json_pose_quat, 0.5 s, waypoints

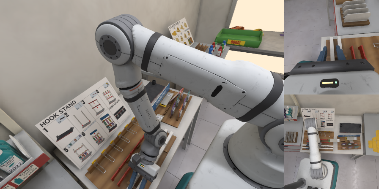R 322 252 796, -11 73 -68, 99 15 0, 31. Base. Camera 155 319 1415, 56 -53 -64, -73 -68 -8
{"arm": {"position": [0.322, 0.252, 0.796], "rotation": [0.303, -0.598, -0.694, -0.263], "gripper": 0.031}, "base": [0.000, 0.000, 0.000]}

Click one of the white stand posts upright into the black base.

{"arm": {"position": [0.323, 0.252, 0.789], "rotation": [0.306, -0.600, -0.689, -0.267]}}
